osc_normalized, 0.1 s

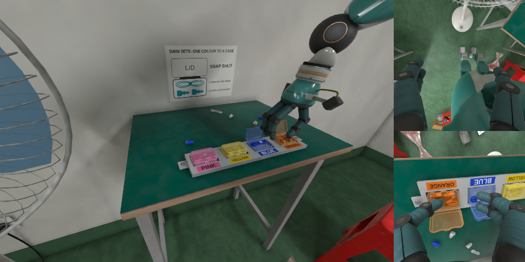R 243 -463 35, 9 17 -98, 43 88 19, 59, tips 0 -39 138, 12 38 138, -12 38 139. L 259 169 317, 0 0 -100, 0 -100 0, 126, tips 0 75 145, 12 -74 147, -12 -74 147. Base. Head -45 31. Camera 171 -64 247, 61 -61 -51, -71 -71 0

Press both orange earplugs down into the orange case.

[0.000, 0.000, 0.000, 0.000, 0.000, 0.000, 0.07, 0.000, 0.000, 0.000, 0.000, 0.000, 0.000, 0.000, 0.000, 0.000, 0.000, 0.000, 0.000, 0.000, 0.000, 0.000, -1.00, 0.000, 0.000, 0.000, 0.000, 0.000, 0.000, 0.000, 0.000, 0.000, 0.000, 0.000, 0.000, 0.000, 0.000]
